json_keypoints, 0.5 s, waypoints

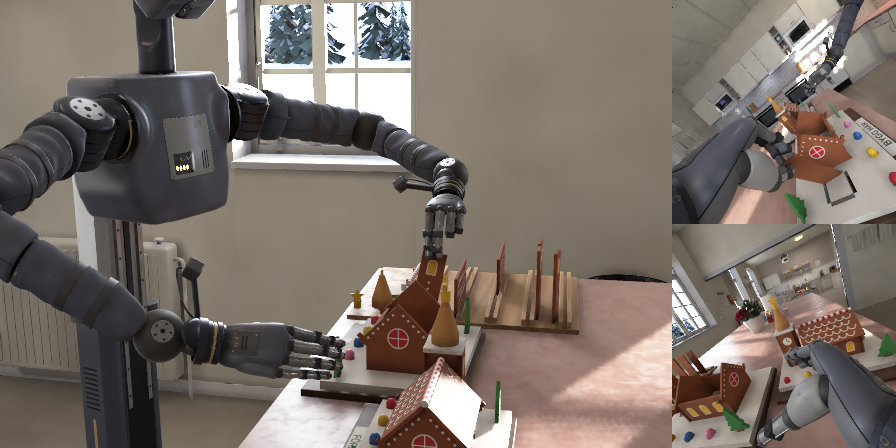R 533 -235 1024, 13 89 -44, 98 -4 20, 96, tips 15 -12 123, 21 106 124, 4 106 125, -13 107 122, -28 104 102. L 541 199 1071, 17 -46 -87, -29 82 -49, 1, tips 15 -38 124, 25 -54 125, 6 -54 126, -10 -43 56, -22 -42 51. Base. Camera 1211 -1239 1480, -51 83 -22, 85 52 -2
{"right": {"points": [517.4, -341.0, 1077.6, 476.0, -232.2, 1012.7, 589.6, -237.1, 1035.9], "thumb": [15.0, -12.0, 123.1], "index": [21.1, 105.7, 124.2], "middle": [4.0, 106.4, 125.3], "ring": [-12.5, 106.7, 121.6], "little": [-28.1, 104.4, 102.2]}, "left": {"points": [520.3, 253.8, 1175.5, 537.7, 207.2, 1065.8, 543.7, 190.0, 1076.0], "thumb": [15.4, -38.0, 124.4], "index": [24.7, -53.7, 125.4], "middle": [5.8, -54.1, 125.6], "ring": [-9.8, -43.3, 55.7], "little": [-22.1, -41.8, 50.8]}, "base": [0.0, 0.0, 0.000]}

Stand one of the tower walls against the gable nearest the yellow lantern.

{"right": {"points": [517.4, -340.6, 1077.7, 476.1, -231.8, 1012.9, 589.6, -236.7, 1036.0], "index": [21.1, 105.6, 124.3], "ring": [-12.6, 106.7, 121.6]}, "left": {"points": [529.1, 247.2, 1165.8, 543.1, 194.7, 1058.3, 547.8, 178.3, 1068.8], "thumb": [17.1, -54.2, 118.2], "index": [22.1, -45.2, 122.1], "middle": [5.5, -45.1, 120.8], "ring": [-9.9, -42.6, 55.8], "little": [-21.5, -41.0, 51.6]}, "base": [0.0, 0.0, 0.001]}
